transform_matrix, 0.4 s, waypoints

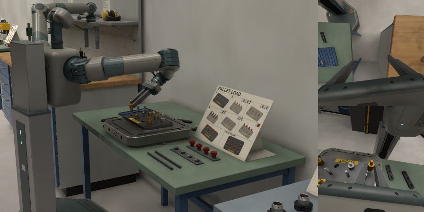R 360 -258 147, -79 15 -59, 18 98 1, 25. L 540 468 394, 0 0 -100, 0 100 0, 128. Base. Camera -980 -2135 703, 61 75 -24, 78 -63 0
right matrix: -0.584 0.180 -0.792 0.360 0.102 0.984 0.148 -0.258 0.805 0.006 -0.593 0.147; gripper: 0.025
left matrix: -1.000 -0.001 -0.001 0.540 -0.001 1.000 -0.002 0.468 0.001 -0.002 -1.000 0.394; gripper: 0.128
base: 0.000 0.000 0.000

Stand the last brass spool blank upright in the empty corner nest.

right matrix: -0.530 0.179 -0.829 0.352 0.101 0.984 0.148 -0.272 0.842 -0.005 -0.540 0.135; gripper: 0.000
left matrix: -1.000 -0.001 0.000 0.540 -0.001 1.000 -0.001 0.468 0.000 -0.001 -1.000 0.394
base: 0.000 0.001 0.000
